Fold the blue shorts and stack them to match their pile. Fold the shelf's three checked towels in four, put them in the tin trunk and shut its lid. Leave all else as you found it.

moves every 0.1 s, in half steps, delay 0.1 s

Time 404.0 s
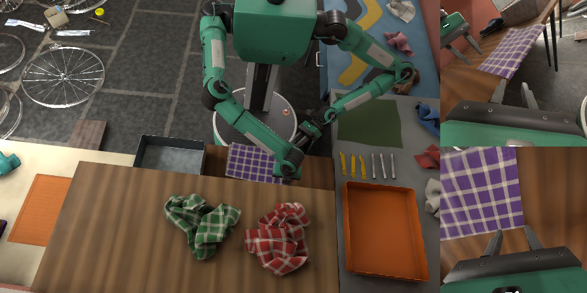C563 R560812366500600501599500484049e491729422 L579820413425540447471553580034e700772482

L499498503552472537500
L498498501552472537500e499500496
L498498501553472539500e500496493
L498498501553472539500e501496494
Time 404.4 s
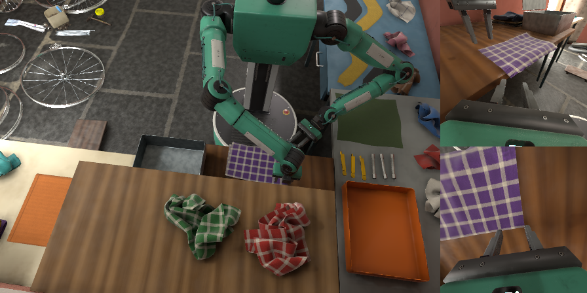C563 R560812366500600501599500484049e491729422 L579820413425539447445508583034e700772482

L499498503553472539500
L499498503553474539500e499500498
L499498503552474537500e500496493
L498498501549474537500e500496493
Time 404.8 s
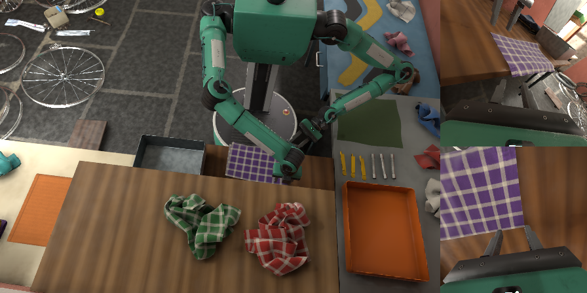C563 R560812366500600501599500484049e491729422 L579820414425539447434460564034e700772482

L498498501548474535500
L498498501547476533500e499502498
L499498503543478531500e501496494
L499498503539480529500
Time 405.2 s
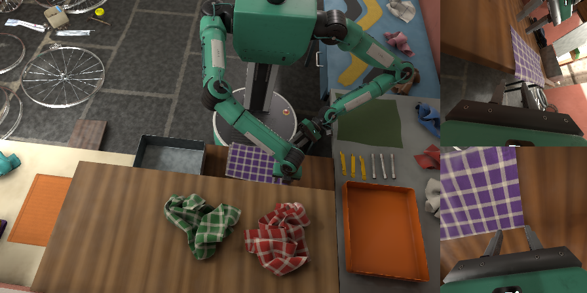C563 R560812366500600501599500484049e491729422 L579820413425539447440426531034e700772482

L499498503537480526500e499500498
L499500503533482524500e499500496
L498498501529484521500
L498498501525486519500e499500496
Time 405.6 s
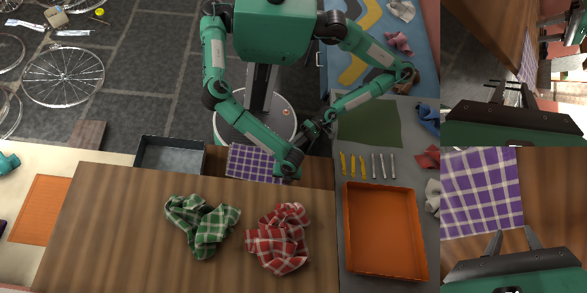C563 R560812366500600501599500484049e491729422 L579820413425539447454411500034e700772482

L497498502520490515500
L499498503516492513500
L499498503513494508500
L499498503509496506500
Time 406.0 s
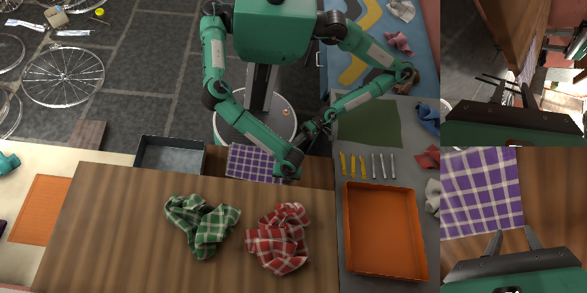C563 R560812366500600501599500484049e491729422 L579820413424539447466408481034e700772482

L498498501
hold
hold
L494498499
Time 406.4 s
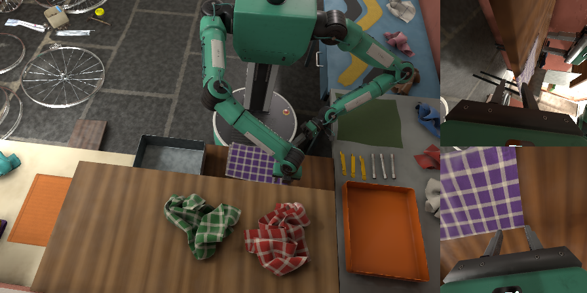C563 R560812366500600501599500484049e491729422 L579820413424539448468408477034e700773482

L489498495498498501503
L484500491e489512483
L479500490497500499500e485514479
L477498487497500499500e484516480
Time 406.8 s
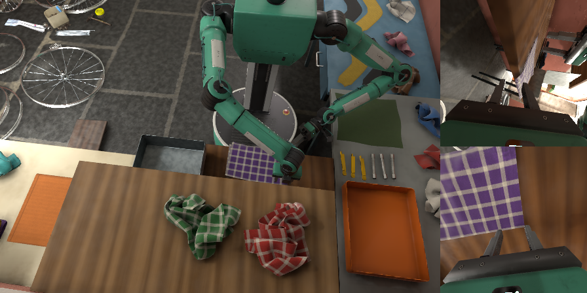C563 R560812366500600501599500484049e491729422 L577820412425538447469408477037e699774481

L477498487
L478498486
L479498487
L480498489
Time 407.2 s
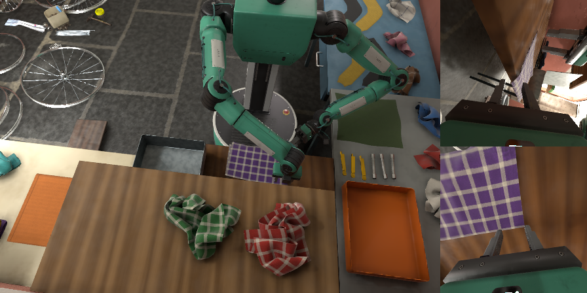C563 R560812366500600501599500484049e491729422 L572820409425538446469407478037e695778477

L482498491
L486498493
L491498497500500500491
L496498501
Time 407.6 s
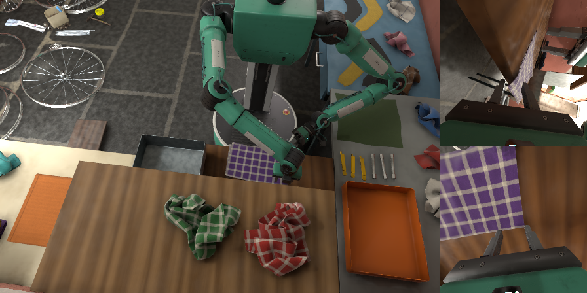C563 R560812366500600501599500484049e491729422 L569820406425538446469407478034e693780473

L498496501498500501491
L501494502
L500492500500500500490
L501494502
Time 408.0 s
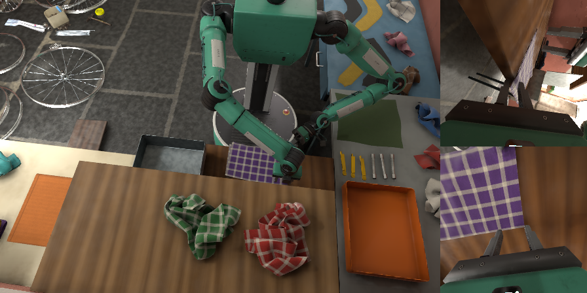C563 R560812366500600501599500484049e491729422 L569821407425538446469408478012e693780473

L500490500497500499495
L500492500497500499495
L502498499
hold
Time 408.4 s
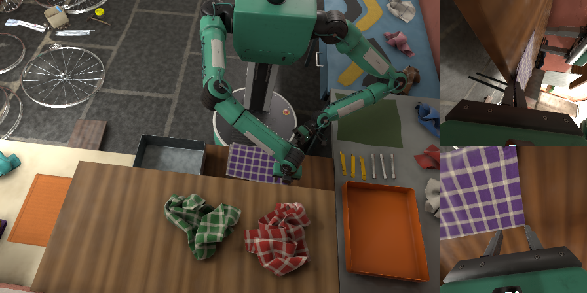C563 R560812366500600501599500484049e491729422 L569819407424538447469407478003e693779473

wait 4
R501506504
R501514504
R501518504
R501516504
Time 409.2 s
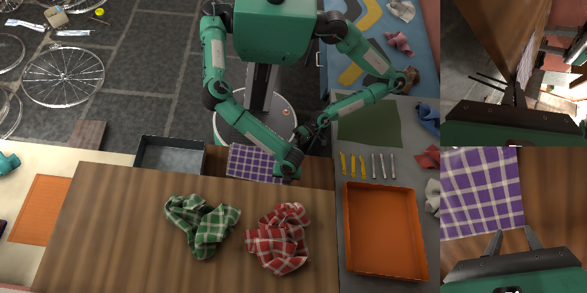C563 R560814367500600501599500484049e492730422 L569819407424538447469407478003e693779473

R501518504
R499516503
R498510501
hold
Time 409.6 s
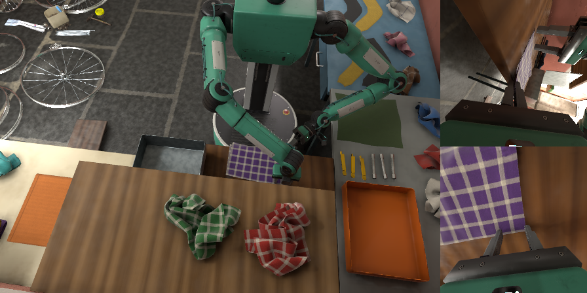C563 R561818367500600501599500484049e493732422 L569819407424538447469407478003e693779473

hold
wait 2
R498502501
R499504503
R499504503
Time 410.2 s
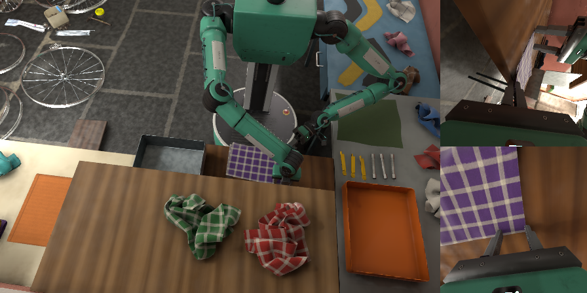C563 R561819367500600501599500484049e493733422 L569819407424538447469407478003e693779473

R499504503
R498506501
R498506501
hold
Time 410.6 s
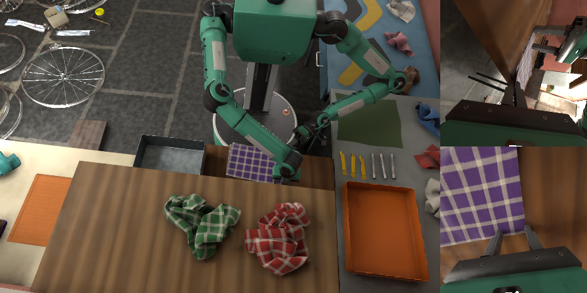C563 R561820367500600501599500484049e493733422 L569819407424538447469407479003e693779473

R497506502498500501495
R495504503
R493504505500500500493
R492504503
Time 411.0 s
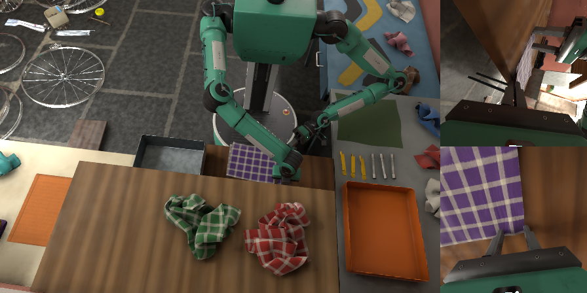C563 R561820367500600500599500484044e493733422 L569819407424537447469407479003e693779473

R492506503500500500494
R491504504
R491504504501500502494
R491506504
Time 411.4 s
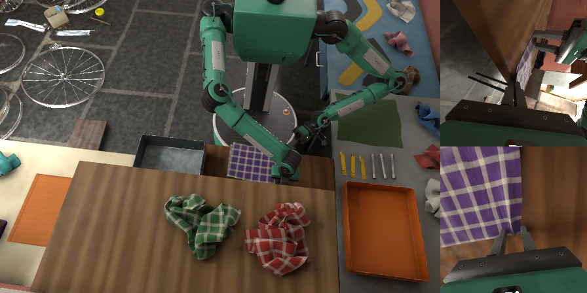C563 R560820367501600500599499484031e491733422 L569819407424537447469407479003e693779473

R493506505500500500493
R492504506
R491504504498500501494
R491506504
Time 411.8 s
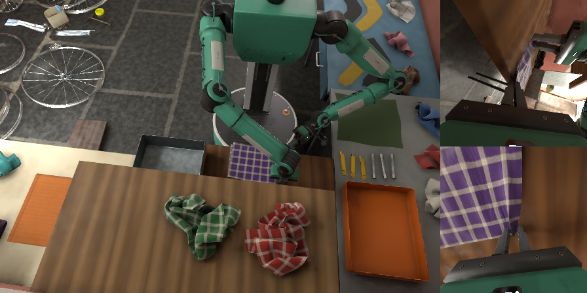C563 R559820368501600500599499484019e490733422 L569819407424537447469407479003e693779473

R491506504501500502495
R491504504
R493504505500500500495
R492504503
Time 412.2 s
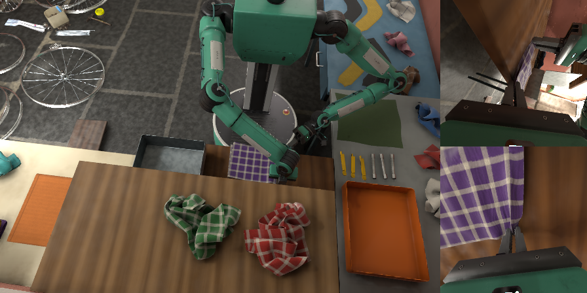C563 R558820368500600501599500484008e489733422 L569819407424537447469407479003e693779473

R493506505
hold
R495504503
hold
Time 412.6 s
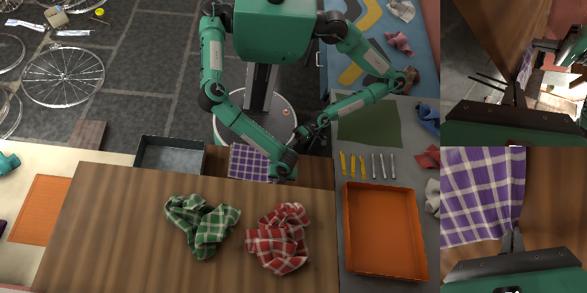C563 R557820368501600500599499484004e488732422 L569819407424537447469407479003e693779473

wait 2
R496500501 L500494500495500496500
R494496502 L500488500488502493500
R494488502 L497478499480506492500
R494478502 L496472501473508489500
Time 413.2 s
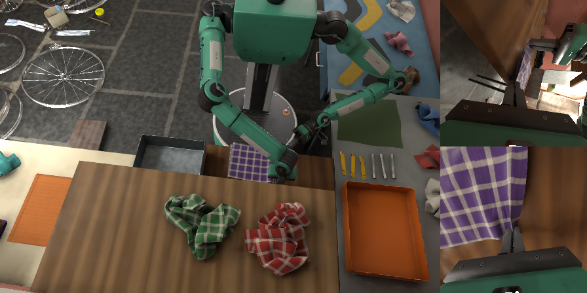C563 R557819368500600500599500484004e488732422 L569818407425536445467407484003e693779473

R494474502499498503500 L494470502472506488500
R494476502 L493470500474506486500
R495476503500500500500 L491468501482506481500
R494474502 L490468500490504475500e502460443
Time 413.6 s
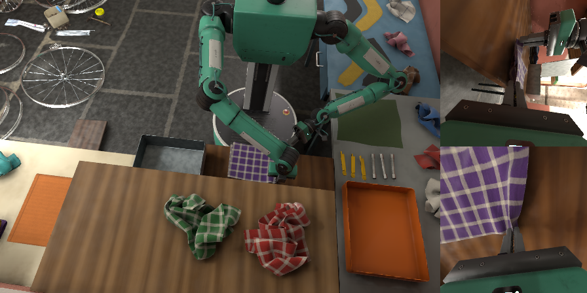C563 R556815368499600500599501485004e487729422 L568812406425533443458410504003e693779473

R493472500 L488466501494502473500e498458436
R496474501 L489468502494500470500e492464438
R494474502 L492468503496500469500e487470441
R494472502 L491468501497502468500e482478445
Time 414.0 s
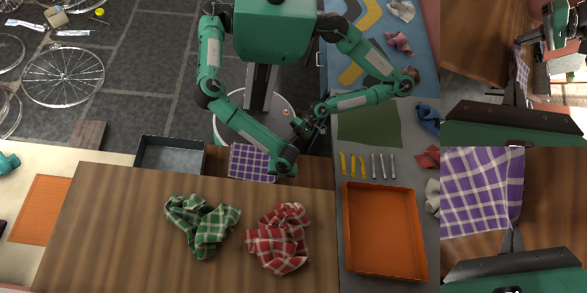C563 R555809368500600500599501485004e485726422 L566805406432545441440421509003e693771461

R493472500 L489466502497502468500e476482444
R493472500 L488464503499502470500
R491464501 L486458500497500471500
R488454501502500499500 L481452501496500469500
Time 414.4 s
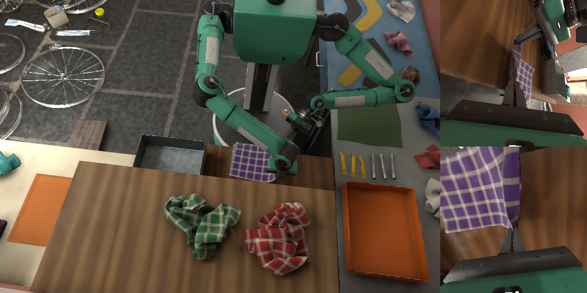C563 R554804368499600500599501485004e483723422 L564798406443558441423437511003e688767450

R488448501 L479446502497502468500
R486446500503500501500 L479442502499502470500
R484444498503500501500 L478440500499500470500e432468421
R486444500504500499500 L478440500499500470500e424460421
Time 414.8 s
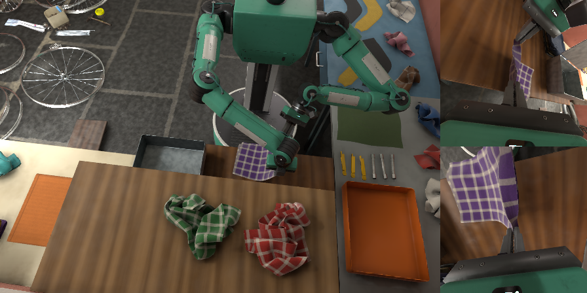C563 R551793367500600502599501485004e481717422 L561786406457568440411456514003e677764435

R483444500 L477440501499502470500
R479444502502504499500 L478440500498504472500
R470444501502510499500 L477440499499510477500
R458444502503518501500 L476444497500518483500
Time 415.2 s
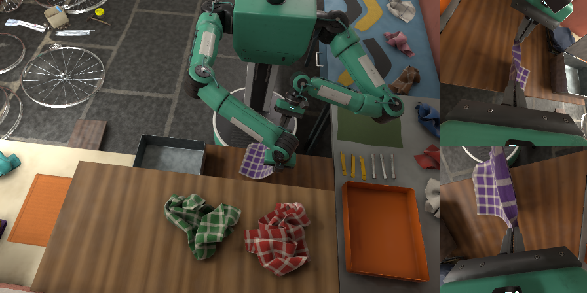C563 R547781367500600504599500483004e477711423 L556774405471574440404476517003e661755419

R452444504504520499500 L475444495500522486500
R452444504503520498500 L475444495501522487500
R452444504503522498500e466470514 L473444496501522487500e475450478
R450444505503522501500 L475444495501520487500
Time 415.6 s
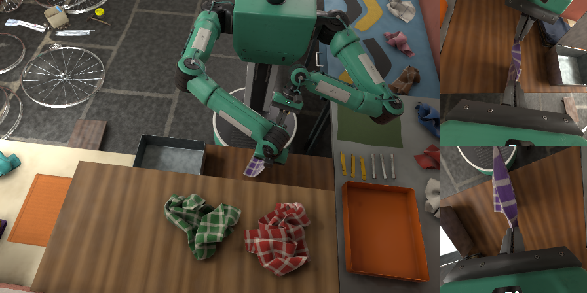C563 R538769367502600506595500469004e469705426 L551762404470578445406486531003e654745413

R452444504503520501500 L475444495501520487500
R452446504503522498500 L475444495501522487500
R454452507502524499500 L476450492499524488500
R454460510502526499500 L479458490500526490500
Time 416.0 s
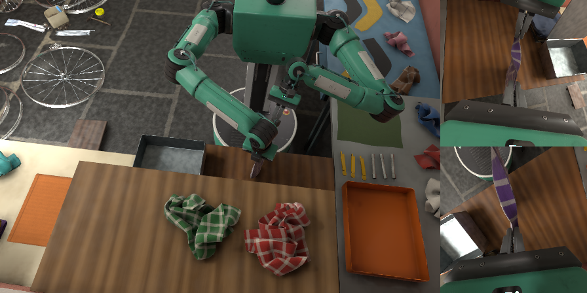C563 R527758367504600507589500453004e462699430 L546751402469581451411495546003e648735409

R456464513502528499500 L482464488503528493500
R454468514502530499500 L483470485502530496500
R455472516500530500500 L483472485502530496500
R456470513500530500500 L483470485502530496500
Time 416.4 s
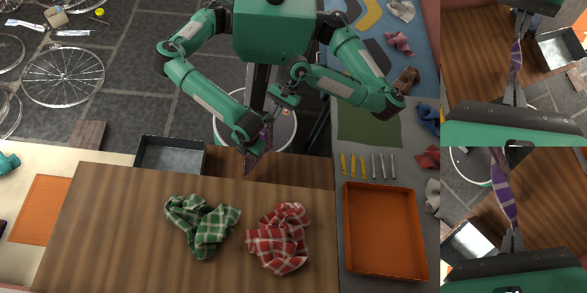C563 R518751370506600507577500436004e453695434 L542744399464584459423498564003e647730408

R455470516500530500500e469480521 L483470485501530494500
R455470516502530499500e470480523 L483470485501530494500
R455470516502530499500 L484470487502530496500
R456470513502530499500 L484472487502530496500
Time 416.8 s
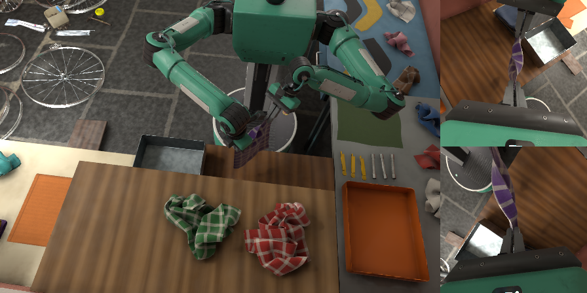C563 R508745373508600506561500420004e445690440 L538738395459586469439500579003e645728408

R456470513500530500500 L484472487501530494500
R457472515500530500500 L483472485501530494500
R462476516500530500500 L483476482502530496500
R469480514501530502500 L483480478502530496500
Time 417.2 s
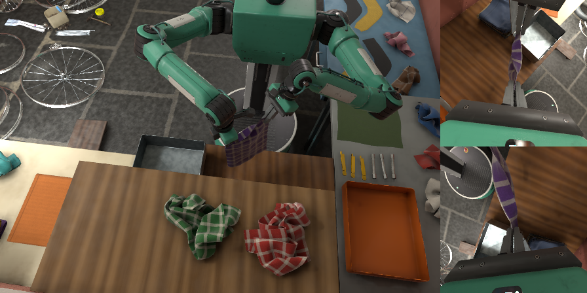C563 R499739376509599504541500409004e437687446 L534732392457588480459500591003e641725406

R473484511501530502500 L482484474499530496500
R476486511500530500500 L481486472499530496500e468490493
R477486513500532500500e490496507 L483486471501530497500e469488494
R476484514500532500500e486490519 L481486472501530497500
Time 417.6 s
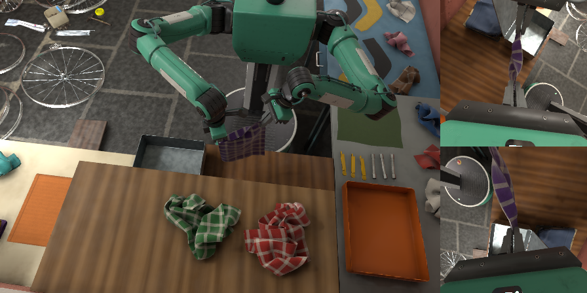C563 R493736378510600503520501402004e433685450 L530729385457590491480500598003e635724405

R476486514500530500500e486490519 L483488471498530497500
R476484511499530498500e485490517 L484486472498530497500
R480488509500528500500 L486488476501526497500
R482490510500524500500 L488490479501524497500
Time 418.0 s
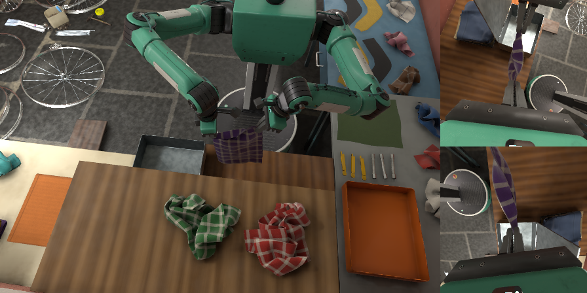C563 R488733380510599500497500400004e429683455 L526726379458591501503500600003e628721404

R487492509498516501500 L490492485499518498500
R490492507498512501500 L493492490499512498500
hold
hold
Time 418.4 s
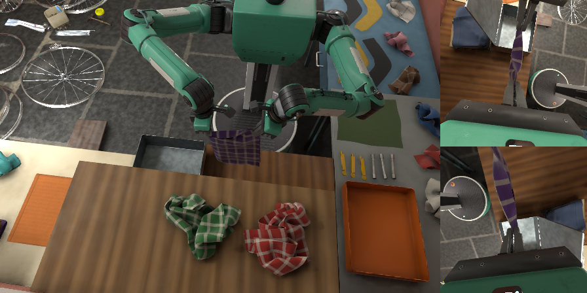C563 R485732381510600498485500401004e426682458 L524725375460591506515500599003e621719403

hold
hold
hold
R502496503 L504498502
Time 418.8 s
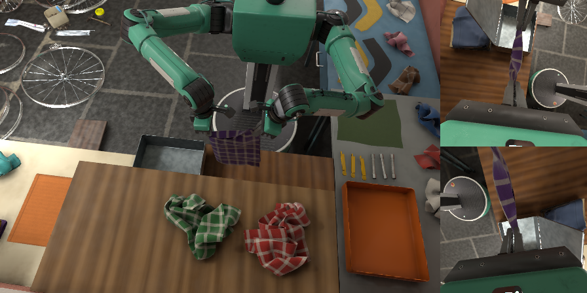C563 R485732381510600499485500401004e426682458 L524725375460591506515500599003e621719403

R504496502 L506498501
R504498502500502500500
hold
hold
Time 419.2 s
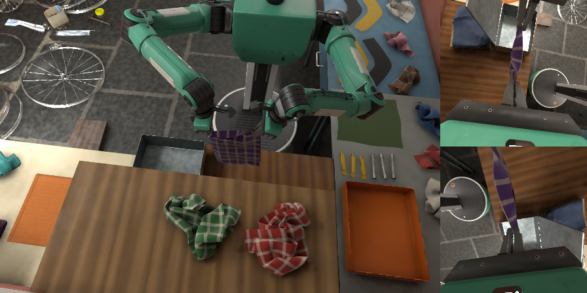C563 R485732381510600499485500401004e427682458 L524725375460591506515500599003e622719403

hold
hold
B500499500
B500492500
B500481500
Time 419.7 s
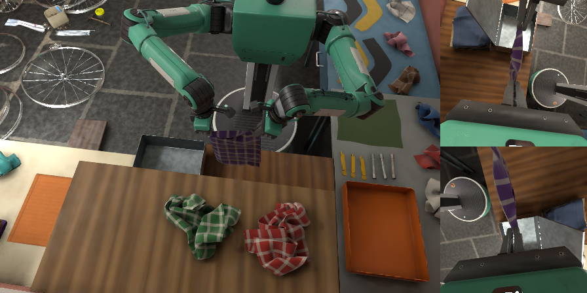C563 R485732381510600499485500401004e426682458 L524725375460591506515500599003e621719403

B500468500
B500457499
B500448499
B500441499
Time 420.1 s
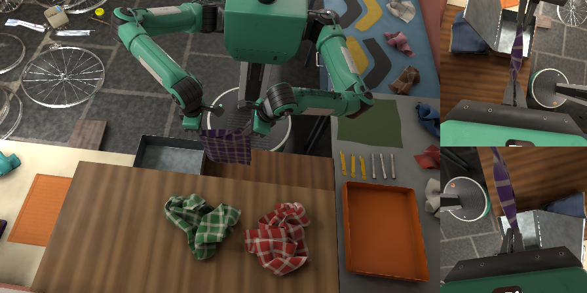C563 R473732383509600499485500401004e414682460 L513725377460591506515500599003e609719405

B500436500
B500435500
B500435499
B500439499
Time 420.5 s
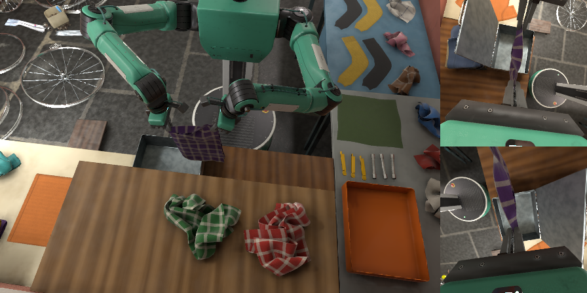C563 R446732387510600499484500401004e388682464 L485725381460591506515500599003e583719409

B500444499
B500451499
B500460499
B500471500
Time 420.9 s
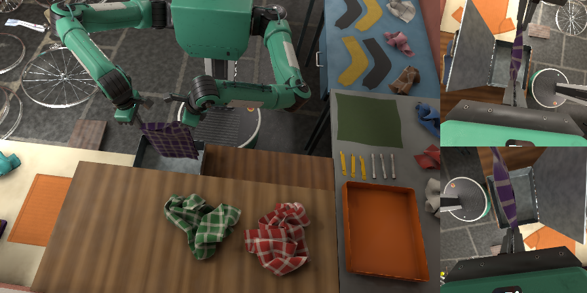C563 R421732391510599498484500401004e363682469 L460725385460592506515500599003e558719413

B500484500
R508496502
hold
hold
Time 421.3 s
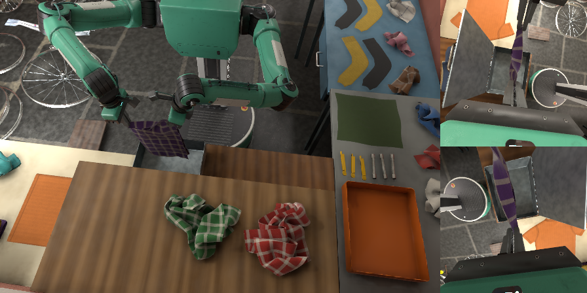C563 R413732393510599498484500401004e355681470 L452725386460592506515500599003e550719414

hold
hold
R499498503 L499498503
hold
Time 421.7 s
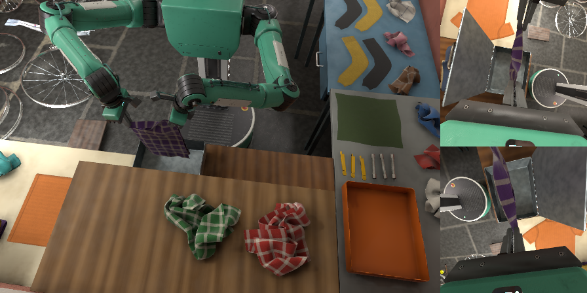C563 R413732393510600499484500401004e355682470 L452725386460591506515500599003e550719414

L506498501
hold
hold
hold
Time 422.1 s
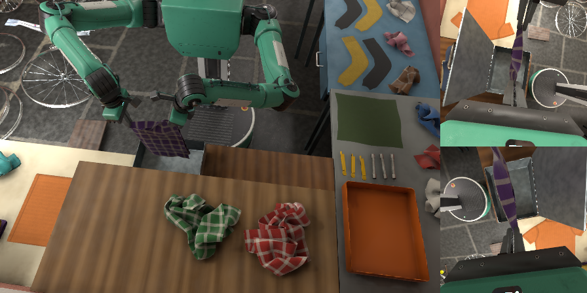C563 R414732393510600499484500401004e355681470 L453725386460591506515500599003e550719414

R502502492496500501500 L500502493496500501500
R501506480489500502500 L501508480489500502500
R499510467483500504500 L499516467485500506500
R497512456480500506500 L498520458482500505500
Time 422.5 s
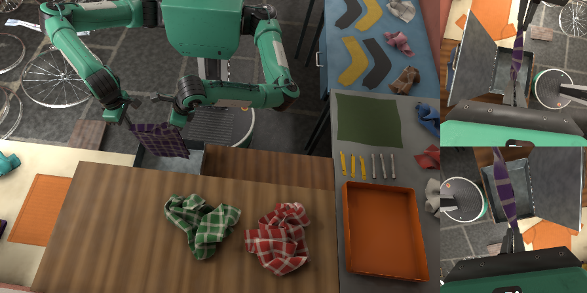C563 R413733390509599494484495401004e356682469 L452726383459591502515505599003e550719414

R496514452479500505500 L496522455479500505500
R496514452479500505500 L495520453477500506500
R496516455477502506500 L496520455477502506500
R497518456477502506500 L497522456479502505500
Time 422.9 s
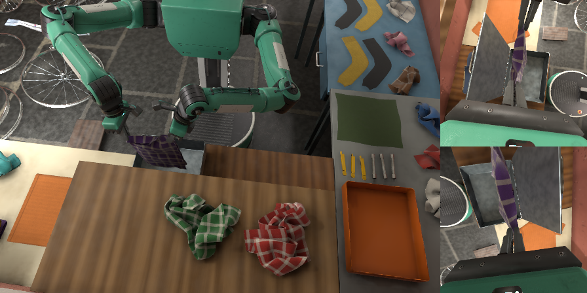C563 R412737379505598479485480403004e357683467 L451731373455589488515520597003e552723414

R498526465481500504500 L498530465482500505500
R499534474487500502500e503512491 L499538474486498505500
R497540478488500501500 L500544478488500503500
R498542479488500503500 L498542479488500501500
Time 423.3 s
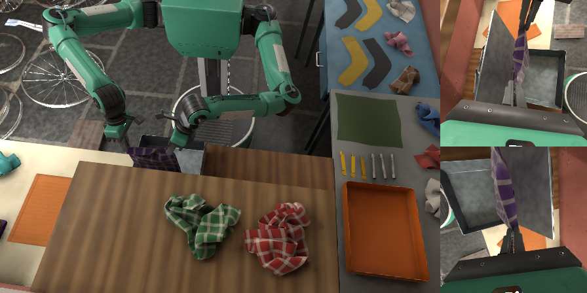C563 R411743371502594467485468406004e357685466 L450739365452585478515532594003e554728414

R498544487491500501500 L498544487491500501500e503522501
R501544494496500501500 L498544494494500502500e509522503
R500546500 L503546501
R502544506 L505546507500500500500
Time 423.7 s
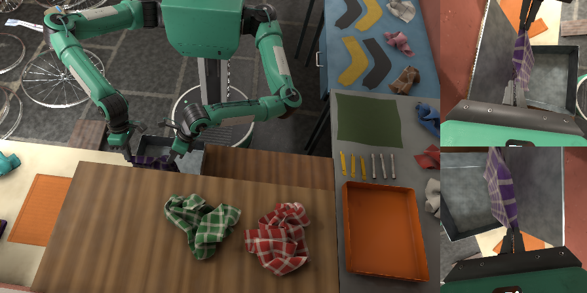C563 R411753368501593463486463408004e356689464 L449749362451583474515537592003e556733414

R503540522502500499500 L505540521503500498500
R506532537504500499500 L506532537506500498500
R507522546506500498500 L507522546507500500500
R508516548507500500500 L509518549507500500500
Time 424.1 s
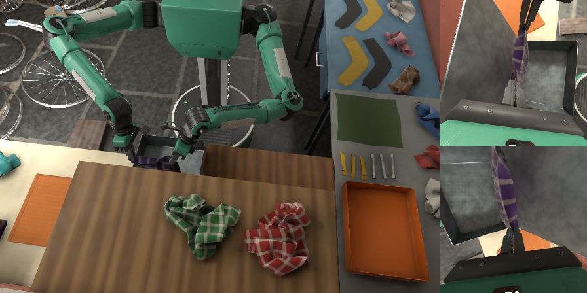C563 R411762373502593465486465407004e354692464 L451757368452585476515535593003e558738415

R508516548507500500500 L509516549507500500500
R508516548509500499500 L508516550509500499500
R507516546509500499500e493502507 L508518550509500499500
R507516546509500499500e495500506 L508518550508500497500
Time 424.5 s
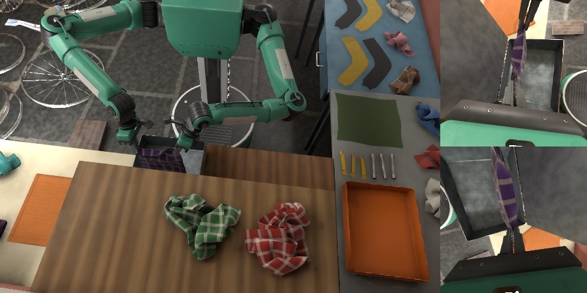C563 R413766383503595470485471405004e351693467 L452761378453586481515529595003e562741416

R509518545506500498500e495502506 L508520548506500498500
R507522546506500498500 L508522548507500500500
R507524546507500500500 L508524548507500500500
R508522543507500500500 L509522545506500498500e511510505
